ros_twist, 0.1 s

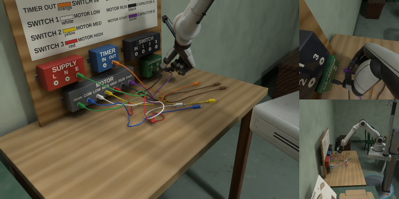R 754 106 53, 42 44 -79, 29 -89 -34, 0, tips 26 51 154, 26 79 157, 9 64 89, -14 62 79, -31 60 72. Base. Camera -189 637 497, 79 -37 -48, -44 -90 -4

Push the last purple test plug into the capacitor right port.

twist: {linear: {x: 0.014, y: 0.002, z: -0.033}, angular: {x: 0.00, y: 0.00, z: 0.00}}
gripper: {position: 0.000}
thumb: {thumb_x: 0.000, thumb_y: 0.000, thumb_z: 0.000}
index: {index_x: 0.000, index_y: 0.000, index_z: 0.000}
middle: {middle_x: 0.000, middle_y: 0.000, middle_z: 0.000}
ring: {ring_x: 0.000, ring_y: 0.000, ring_z: 0.000}
little: {little_x: 0.000, little_y: 0.000, little_z: 0.000}
cmd_vel: {linear: {x: 0.000, y: 0.000}, angular: {z: 0.00}}
